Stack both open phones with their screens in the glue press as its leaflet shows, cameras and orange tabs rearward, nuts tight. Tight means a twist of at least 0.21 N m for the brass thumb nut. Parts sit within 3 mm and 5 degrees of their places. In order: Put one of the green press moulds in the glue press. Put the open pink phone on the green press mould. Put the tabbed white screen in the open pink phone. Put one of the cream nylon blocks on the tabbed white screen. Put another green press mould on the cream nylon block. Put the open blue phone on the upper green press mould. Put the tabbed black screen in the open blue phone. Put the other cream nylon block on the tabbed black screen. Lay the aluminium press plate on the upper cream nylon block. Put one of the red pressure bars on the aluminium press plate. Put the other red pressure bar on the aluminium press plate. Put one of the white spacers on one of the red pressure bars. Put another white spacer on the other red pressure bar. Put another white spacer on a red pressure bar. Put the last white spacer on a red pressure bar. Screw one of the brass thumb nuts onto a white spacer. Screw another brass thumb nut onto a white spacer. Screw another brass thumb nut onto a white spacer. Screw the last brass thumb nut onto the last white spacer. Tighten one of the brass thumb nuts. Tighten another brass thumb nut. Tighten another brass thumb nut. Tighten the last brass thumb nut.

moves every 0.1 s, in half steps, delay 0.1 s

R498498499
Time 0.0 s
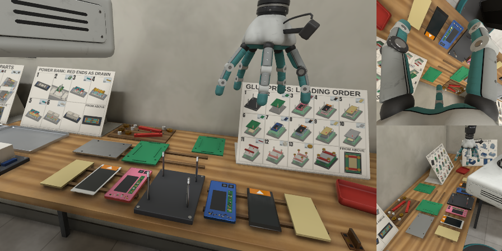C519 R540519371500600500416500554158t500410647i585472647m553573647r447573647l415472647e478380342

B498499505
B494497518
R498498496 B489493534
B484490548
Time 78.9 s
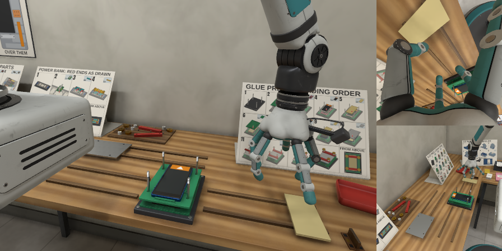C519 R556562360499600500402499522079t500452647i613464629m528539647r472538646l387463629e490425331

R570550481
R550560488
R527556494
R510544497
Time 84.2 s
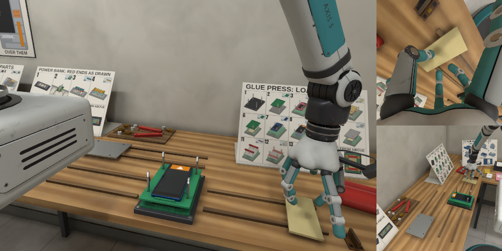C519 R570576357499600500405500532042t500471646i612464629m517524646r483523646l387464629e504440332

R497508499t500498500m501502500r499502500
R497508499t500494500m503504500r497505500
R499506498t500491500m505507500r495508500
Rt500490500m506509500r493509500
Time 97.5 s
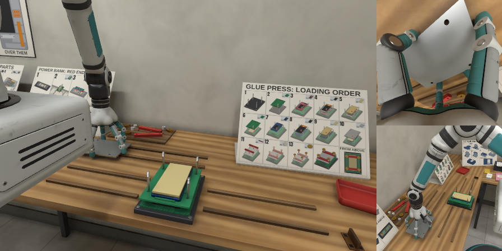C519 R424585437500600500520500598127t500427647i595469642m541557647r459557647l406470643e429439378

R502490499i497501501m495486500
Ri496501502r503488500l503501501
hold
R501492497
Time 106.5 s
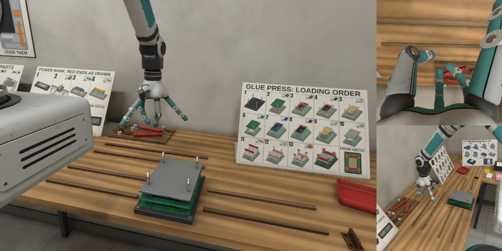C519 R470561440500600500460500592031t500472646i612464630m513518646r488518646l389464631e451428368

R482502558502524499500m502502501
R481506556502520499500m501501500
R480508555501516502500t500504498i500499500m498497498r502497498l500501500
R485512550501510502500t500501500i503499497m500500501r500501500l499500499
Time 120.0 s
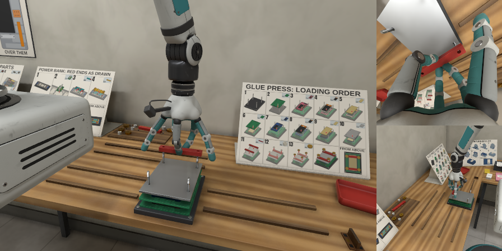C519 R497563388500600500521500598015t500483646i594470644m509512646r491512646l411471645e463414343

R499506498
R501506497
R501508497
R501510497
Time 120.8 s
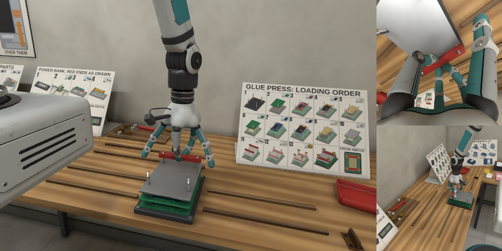C519 R497568388500600500521500598015t500483646i594470644m509512646r491512646l411471645e466417347

hold
hold
hold
R499508498
R499520498t500514492m501490496r499490496
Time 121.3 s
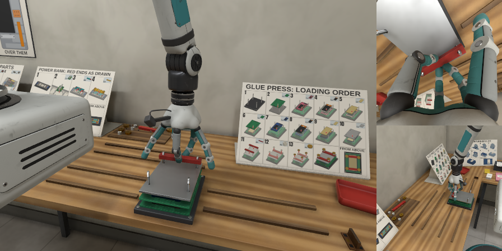C519 R497568388500600500521500598015t500483646i594470644m509512646r491512646l411471645e466417347

R499520498
R501512497t500511494m499494497r501494497
R501504497t500504498m500497499r500498499
R499500498t500499500m501500500r500501500
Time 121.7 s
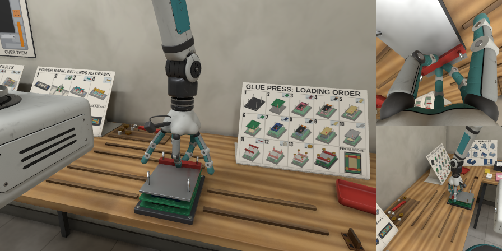C519 R497572388500600500521500598015t500483646i594470644m509512646r491512646l411471645e468420350

Rm501500500r499500500
Rt500499500m501500500r499500500
Rt500499500m501501500r499500500
Rt500497500m503503500r497502500
Rt500492500i506498496m507507500r494507500l492497496
Rt500487500i511496493m509511500r491511500l487496492
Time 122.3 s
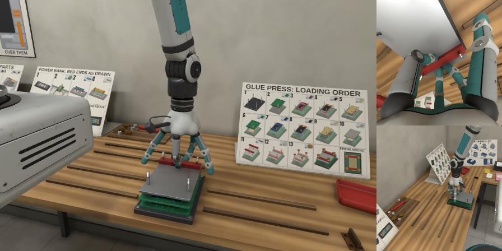C519 R497572388500600500521500598019t500481646i594470644m510514646r490514646l411471645e468420350

Rt500487500i514495490m509512500r491512500l487496492
Rt500489501i512496490m507510501r496506501l488496492
Rt500497501i509497492m503504501r499501501l487496490
Rt500502500m499499500r501499500l491497493
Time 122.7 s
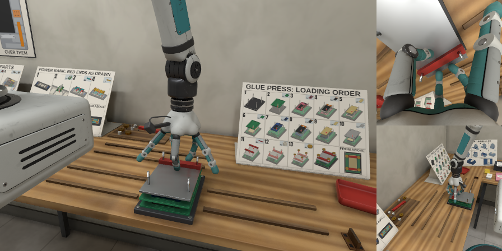C519 R497572388500600500521500598047t500468646i607465634m519525646r482524646l397466637e468420350

Rt500508498i502499498m495493498r504495498l498499498
Rt500513495i498501502m492490496r506492496l504501503
Rt500511496i495502504m493491496r506492496l506502505
Rt500508497i494502504m495494497r504494497l506502505
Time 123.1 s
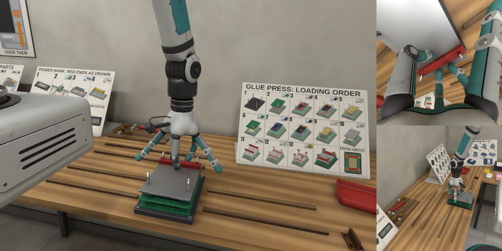C519 R497573388500600500521500598035t500474644i608465634m516521645r485520645l391464632e468420350

Rt500504499i495502504m497496499r503496499l506502505
Rt500491505i509497492m504506504r496506504l493498494
Rm506508505r494508505
Ri507497493
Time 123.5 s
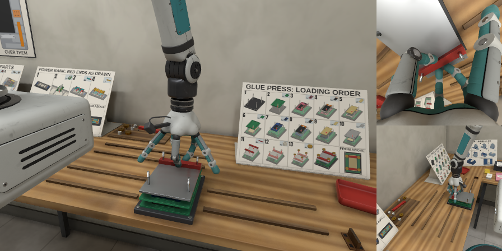C519 R497573388500600500521500598023t500480643i604466637m512516643r489516643l395466636e468420350

Ri504499497m502503501
Rt500498501m501502501r498502501
R501498497t500498501r499502501
R501484497
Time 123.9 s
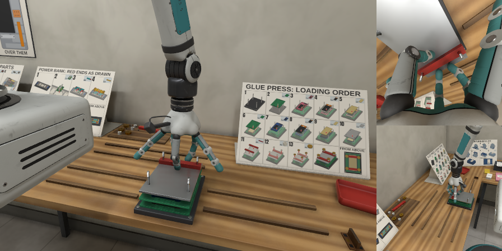C519 R497572388500600500521500598039t500472646i613464629m516522646r484522646l388464630e468420350

R499466498m501501500r499502500
R499450498r500501500
R499444498t500501500
R501450497r500499500
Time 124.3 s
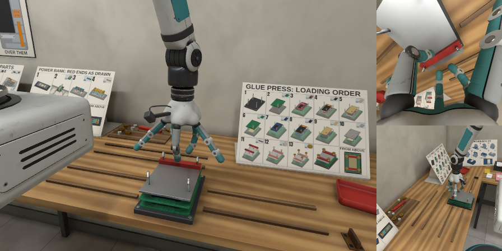C519 R497564388500600500521499598042t500471647i613464629m517523647r483524647l388464630e465416345

R501464497
R500482500
R500494500m500499500
hold
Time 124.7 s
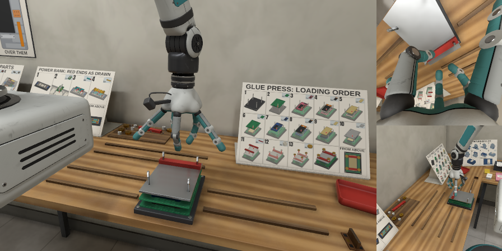C519 R497558388500600500521500598041t500472647i613464629m517524647r483523647l388464630e461412341

hold
hold
B504506500
B510518500
B517530501
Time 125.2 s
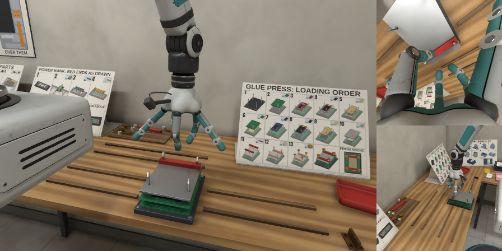C519 R497558389500600500521500598041t500472647i613464629m517523647r483523647l388464630e460412341

B523539501
B528546501
B530550501
B530550501
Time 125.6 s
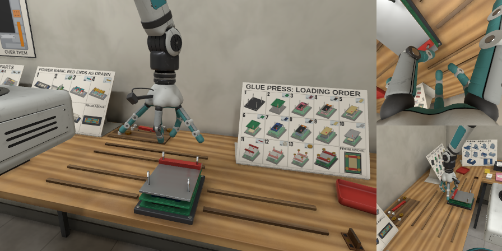C519 R482558402500600500521500598041t500472647i613464629m517523647r483523647l388464630e446412354

B528547500
B524541500
B519533501
B513522501
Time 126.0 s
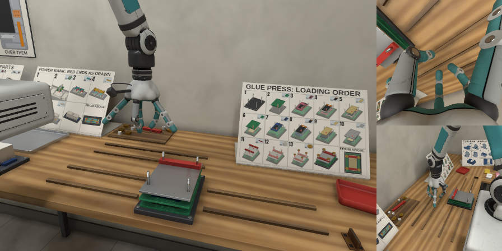C519 R464558419500600500521500598041t500472647i613464629m517523647r483523647l388464630e428412371

B506510500
hold
hold
hold
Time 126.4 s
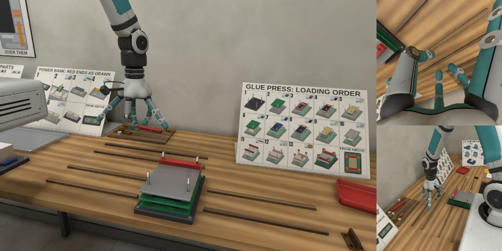C519 R459558423500600500520500598041t500472647i613464629m517523647r483523647l388464630e423412375

hold
hold
hold
hold
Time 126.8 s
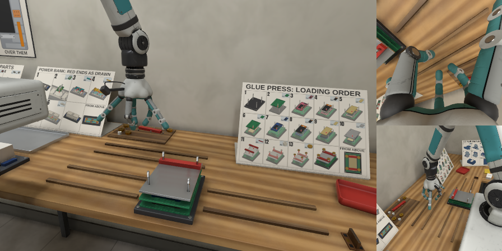C519 R459558424500600500520500598041t500472647i613464629m517523647r483523647l388464630e423412376

E494498
E474490
E443478
E415468
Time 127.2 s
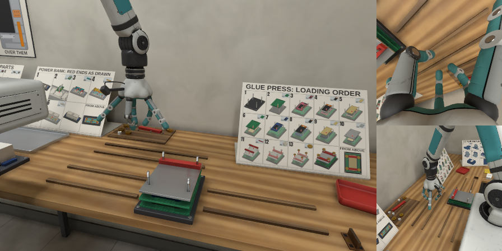C519 R459558424500600500520500598041t500472647i613464629m517523647r483523647l388464630e423412376

E403463
E412467
E440477
hold
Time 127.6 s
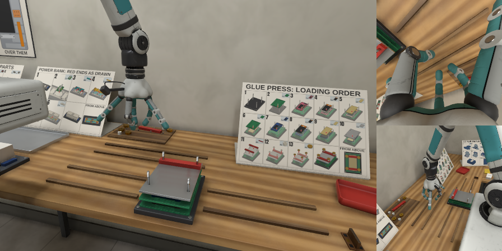C519 R459558424500600500520500598041t500472647i613464629m517523647r483523647l388464630e423412376

hold
hold
hold
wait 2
R499504521500502500500t500502500m499499500r501499500
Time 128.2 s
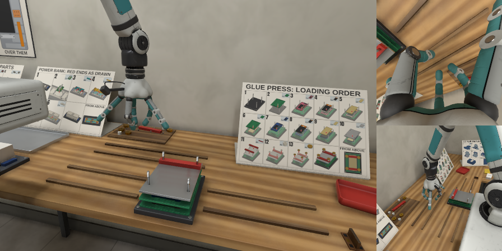C519 R459558424500600500520500598041t500472647i613464629m517523647r483523647l388464630e423412376

R499510548500504500500t500505500m497497500r503496500
R500516574500508500500m497496500r504496500
R500518593500510500500t500503499m498498499r502498499
R499522607500510500500t500507497i497501502m496495498r504495497l502501502
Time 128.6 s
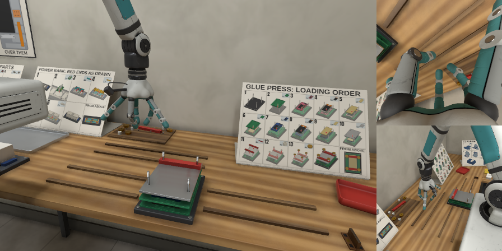C519 R459560434500600500524500597034t500476647i613464629m515520647r485520647l388464630e425416382

R499524611502510501500t500501500i500499500m499500500r501499500l500500499
R499524607502510501500t500504499i499500501m498497499r503496499l501500501
R499524602502510501500t500497501i502499499m500501501r499501501l498499498
R499526599503510499500
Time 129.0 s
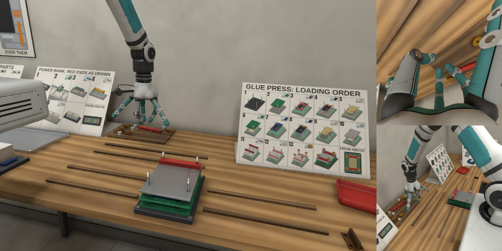C519 R459566458500600499531501595027t500479646i612463630m513518646r488517646l388464630e427428397

R499528595503510499500m501501501
R500528589503508499500
R499530579502506501500
R501532557
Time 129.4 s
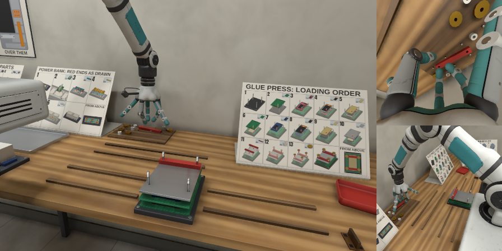C519 R458572480500600500538500592029t500477646i612463630m513518647r487518646l389464631e428442409

R500530535
R500516516
hold
hold
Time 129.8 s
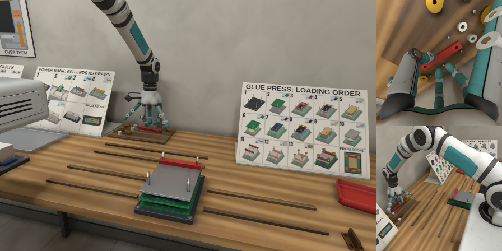C519 R458578489499600500540501592029t500477646i612464630m513518647r487518646l389464631e428452415

hold
R501496498501500498500
R499494497
hold
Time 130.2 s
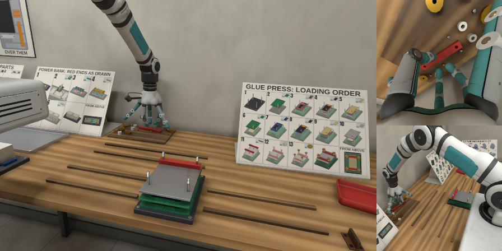C519 R458578489500600500540500592029t500477646i612464630m513518647r487518646l389464631e428452415

hold
hold
R501514498
R501528498
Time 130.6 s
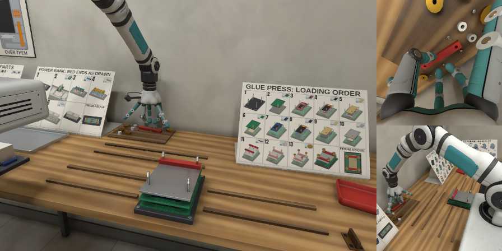C519 R458578489500600500539500592029t500477646i612464630m513518647r487518646l389464631e428452415

R501530498
R501524498
R499514497
hold
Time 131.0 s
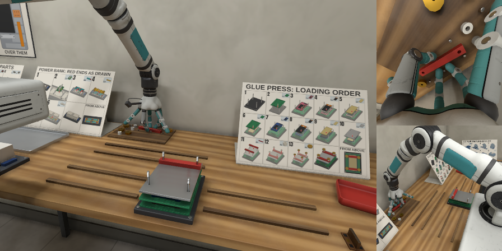C519 R458585489500600500540500592029t500477646i612464630m513518647r487518646l389464631e429456416

hold
Rt500501500m499499500r501499500
Rt500504500m497496500r502497500
hold
Rt500504500m497496500r503496500
Rt500504500m497496500r503496500
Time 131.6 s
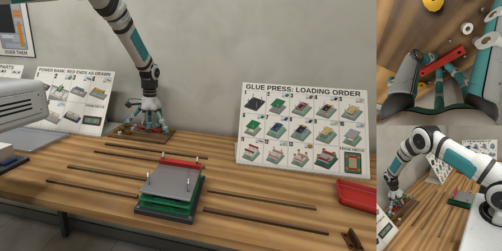C519 R458585489500600500540500592023t500480646i612464630m511516647r488516646l389464631e429456416

Rt500504500m497495500
Rt500501500m499499499r500499500
Rt500505497i500500499m497496497r502496497l499500499
Rt500510494i497501502m495492494r505493495l502501502
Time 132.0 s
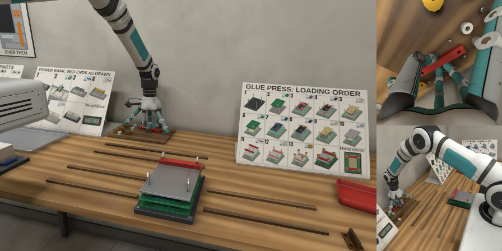C519 R458584489500600500540500592018t500482647i612464630m510514648r490514647l389464631e429456416

Rt500513492i494502505m494490493r507491493l505502505
Rt500512493i494502505r506491495l507502506
R501492498i496502503l507502506
R501486498i498501502m495490495r503491496l506502504
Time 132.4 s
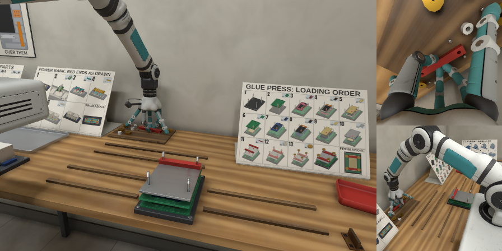C519 R458585489500600500540500592015t500484646i603466638m508513646r492513645l393465635e429456416

R501480498l504501503
R499476497m496490495l504501502
R499482497i499500500l505501503
Ri499500500l503501502
